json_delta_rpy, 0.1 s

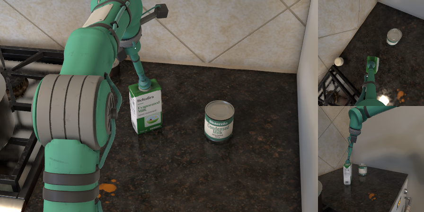R 546 524 149, 30 19 -93, 3 -98 -19, 0. Camera 1 -343 1003, 41 61 -67, 81 -58 -3

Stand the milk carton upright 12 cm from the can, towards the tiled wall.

{"arm": {"position": {"x": 0.1, "y": 0.4, "z": 6.2}}}
